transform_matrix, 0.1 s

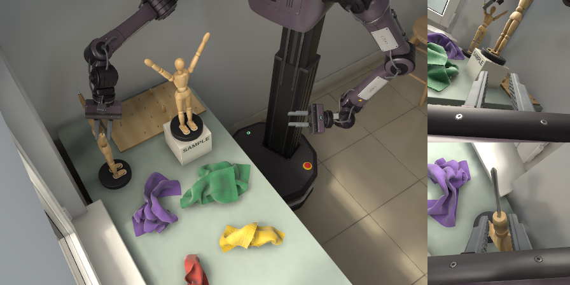R 732 -268 1070, 42 11 -90, 69 -69 24, 27. L 193 151 911, 64 -76 12, -72 -54 43, 30. Base. Camera 1184 534 2207, -46 -35 -82, -59 81 -2
right matrix: 0.593 0.687 0.420 0.732 0.719 -0.687 0.109 -0.268 0.363 0.237 -0.901 1.070; gripper: 0.027
left matrix: 0.262 -0.724 0.638 0.193 0.356 -0.541 -0.762 0.151 0.897 0.427 0.116 0.911; gripper: 0.030
base: 0.000 0.000 0.000

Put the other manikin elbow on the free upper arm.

right matrix: 0.593 0.687 0.419 0.732 0.719 -0.687 0.109 -0.268 0.363 0.237 -0.901 1.070; gripper: 0.033
left matrix: 0.262 -0.724 0.638 0.193 0.357 -0.541 -0.761 0.151 0.896 0.428 0.117 0.911
